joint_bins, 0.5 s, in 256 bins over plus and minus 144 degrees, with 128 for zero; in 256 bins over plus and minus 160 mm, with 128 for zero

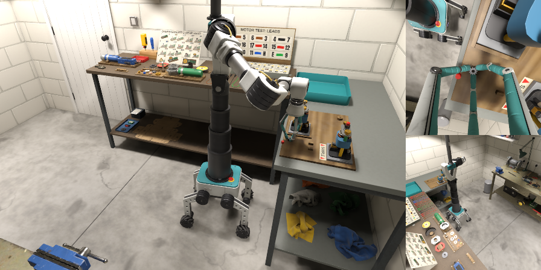R joints 63 54 -97 128 59 -78 96, 407 -182 870, 0 0 -100, 95 -31 0, 16, tips 0 -14 199, 12 7 199, -13 7 199. Torso joints 481. Base. Camera 248 -1418 1658, -21 81 -54, 97 23 -2

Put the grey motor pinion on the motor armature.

136 130 132 134 138 122 129 2 128 128 128 127 128 128 128 128 128 127 128 128 128
